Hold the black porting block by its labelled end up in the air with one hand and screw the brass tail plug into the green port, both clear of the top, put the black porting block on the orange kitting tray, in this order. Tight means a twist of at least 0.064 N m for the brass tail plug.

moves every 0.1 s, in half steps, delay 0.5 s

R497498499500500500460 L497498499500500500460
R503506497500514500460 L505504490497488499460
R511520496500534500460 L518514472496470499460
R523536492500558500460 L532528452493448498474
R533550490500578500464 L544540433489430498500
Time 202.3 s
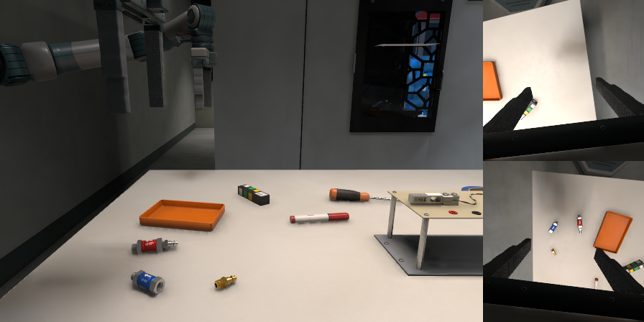C513 R461509366500600500508500600128e389455321 L468517504500600500508500600128e404463560

R538558486500590500500 L553546422486418497500
R540560486499598498500 L556548418486412497500e536524440
R540560488499600498500 L558548418484410497500e536524436
R540560488499600498500 L557548416483410500500e535526432
R540560488499600498500 L557548416481410500500
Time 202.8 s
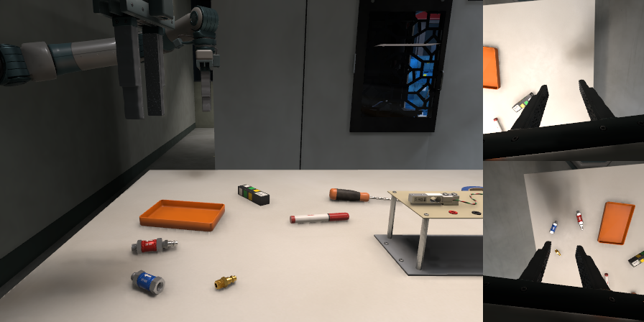C513 R464512365500600500529500596044e390456322 L471520499501600497489503599062e406464557

R540562486499600498500 L559548415482410502500
R541560485499600498500e528530537 L559548417480410503500
R540560486499600498500e529532539 L559548417479410506500
R540560488499600498500e531534544 L558548418477410506500
R540560488499600498500e532538548 L558548418477410508500
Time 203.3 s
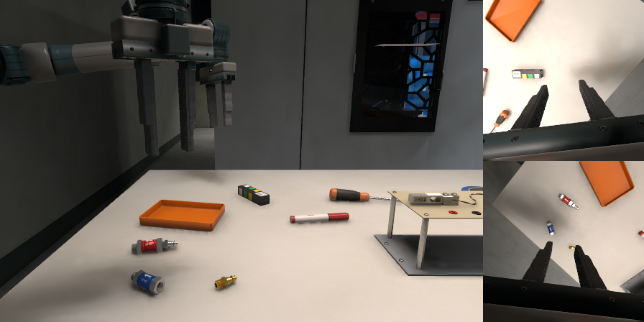C513 R473525362499600500584500554044e395461326 L484531482505599489432512572062e413469546

R540562488499600498500 L557548416476412511500
R540560488499600498500 L558548418476414511500
R538564488499594498500 L555550423476420511500
R535566490499586498500 L548556432480428509500
R525566493499566498500 L536556447483446506500
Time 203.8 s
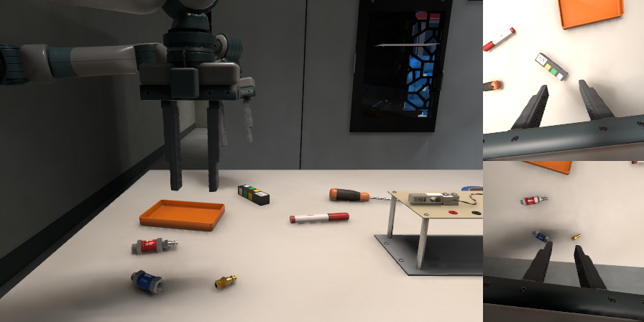C513 R482539359499600500599501484044e400467332 L496541465511597480402514514062e419476531

R516562496499544498500 L523554464491466503500
R506548498499522498500 L512542481494482500500
R500532500499510498500 L505526492
R496514501 L499512498499498498500
hold
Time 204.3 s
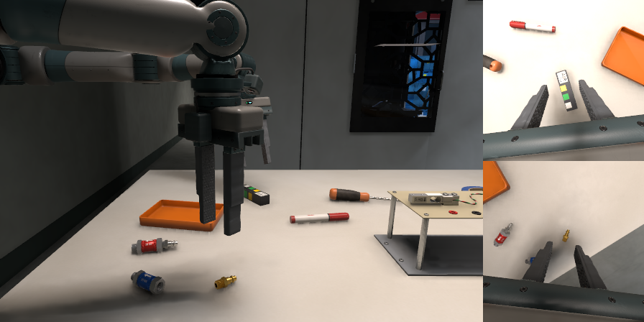C513 R491553356499600500566501425044e406476342 L508553448516595473410502456062e423484512

R496500501 L496500501
hold
hold
hold
hold
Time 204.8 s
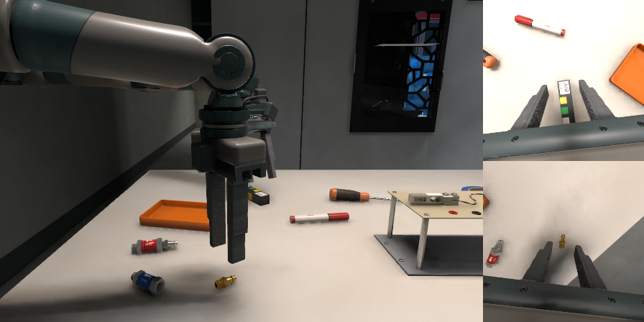C513 R492561356500600500554500416044e407483346 L511560444518594471416500446062e423490505

R494496502
R492496503 L492496503
R491494503 L491494503
R491494503
hold
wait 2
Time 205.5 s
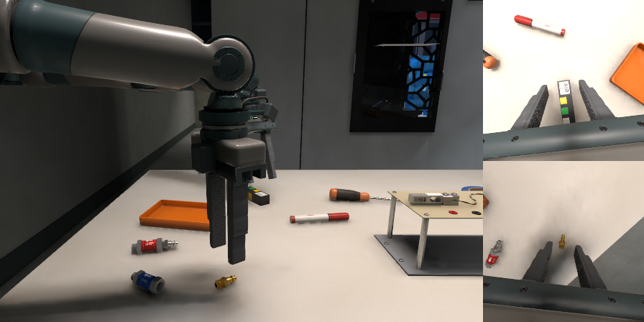C513 R492561356500600500555500416044e407483346 L511560444518594471416500446062e423490505

R496512501500500500480 L498512501500500500490e500508477
R497528503 L499526498e498514471
R497544503 L501542497
R496550501 L502550495
R496550501 L502550495
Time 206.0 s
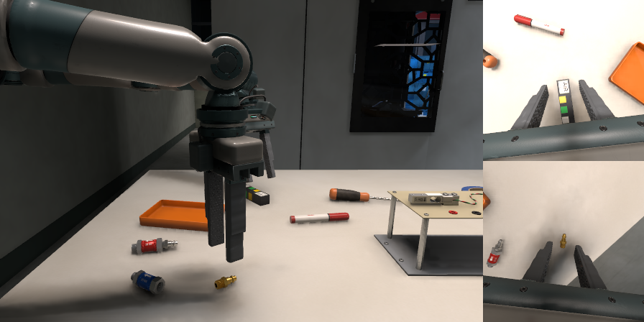C513 R492561356500600500555500416044e407482345 L510560445519594471416500446062e423490506

R496546501 L500544494
R496534501 L499534496
R494524502 L497522499
R494512502 L496514499
R496504501
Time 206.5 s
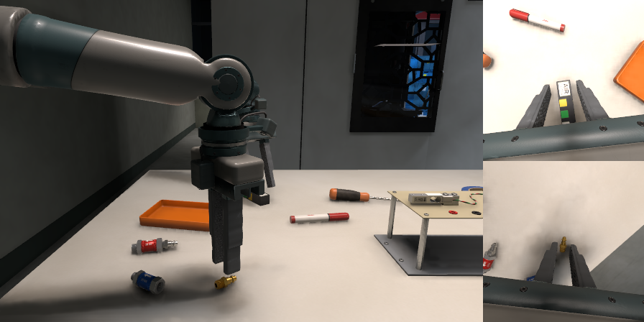C513 R492568356500600500555500416024e408486346 L511567444518594471416500446052e423493503

R496500501
hold
hold
R494498502500500500476 L494498502500500500460
L494498502500500500460
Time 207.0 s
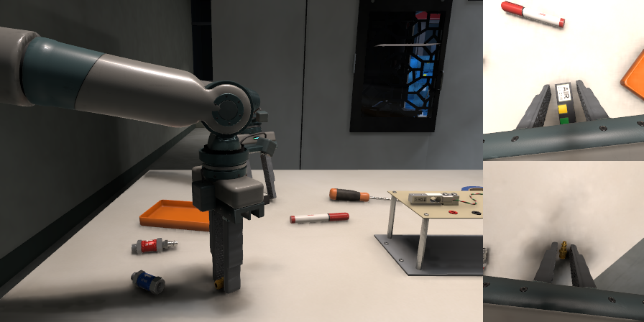C513 R492575356500600500555500416024e408491348 L512574443518594471416500446052e422497498

L494498502500500500460
hold
hold
hold
R496496501
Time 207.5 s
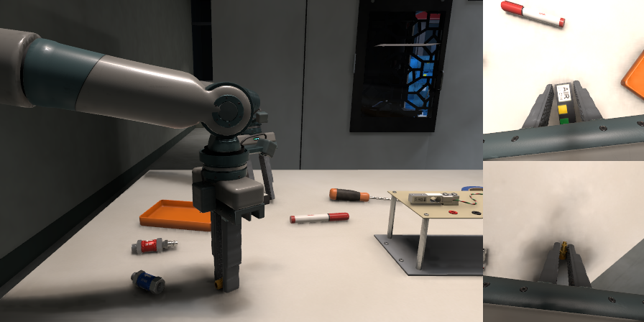C513 R492575356500600500555500416015e408491348 L512574443518594471416500446029e422498498

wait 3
R494484502 L491478505
R494472502 L488458507499502498500
R492458503499498498500 L484438508501512496500
R489448506499496498500 L477434506502524495500
R482446515501490497500 L470446500504544492500
R475450526501482497500 L463462492507564489500e504484505
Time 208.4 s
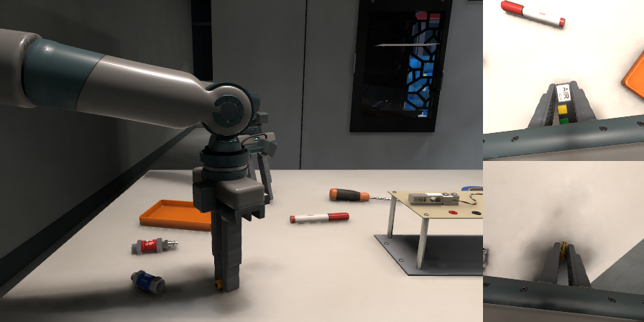C513 R492575356500600500555500416015e408491348 L512574443518594472416500446029e422498497

R466456536503474497500 L459480487510580486500e501492497
R458462549505464496500 L456488484511588483500e502496493
R451466558504458494500 L456490484511592483500e498502488
R445470565506454494500 L456492484508592482500e500504489
R442472570505452492500 L456492484507592483500
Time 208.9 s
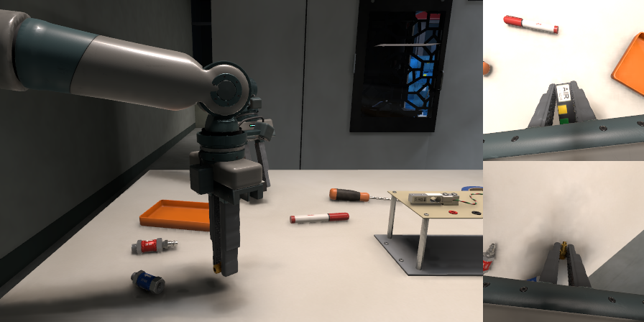C513 R491568357501600500557499418015e407486344 L509564444518594470410503456029e423493506

R442474570505450492500 L456492484504592482500
R442474570505450492500e484484474 L456490484503594480500
R442474568504450492500e486484479 L456492484501594480500
R442474570503450490500e488482483 L456492484500594481500
R442474570503450490500 L455494482499592479500
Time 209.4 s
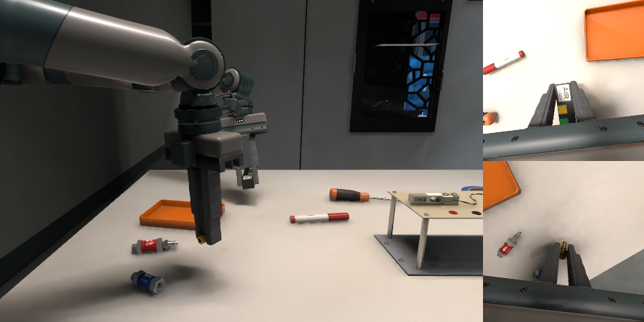C513 R484560367505600503575498434015e402478333 L501562440510594469403516517029e423491508

R442474570502450489500 L455494482497592480500
R442474570502450489500 L456492484494592479500
R442474570502450489500 L458492483493592479500e498506490
R442472570502450489500 L458492483492592477500e499504492
R442472570500450487500 L458490483490592478500e498504490
